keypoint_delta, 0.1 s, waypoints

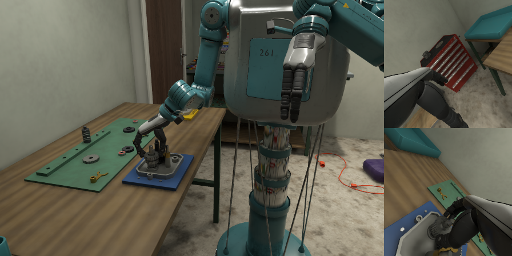R -141 394 784, -2 100 0, -99 -2 10, 44, tips 15 17 124, 24 76 125, 6 76 125. L 195 156 511, 0 100 0, 40 0 91, 96, tips 15 12 123, 21 -106 124, 4 -106 125. Base. Camera 471, -1 37 93, 100 2 0

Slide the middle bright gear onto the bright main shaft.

R499481500505500500496499500t500498500i500502500m500502500 L500500500 B500500500
